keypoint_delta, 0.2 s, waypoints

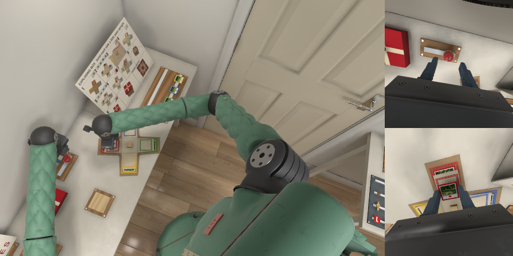R -231 1232 423, 0 100 0, -7 0 100, 43. L -423 1187 345, 0 100 0, 36 0 93, 52. Base. Camera 2076, 11 92 39, 99 -12 0

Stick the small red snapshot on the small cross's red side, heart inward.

R502503501499500503499500494 L500499500497501496501501505 B500500500
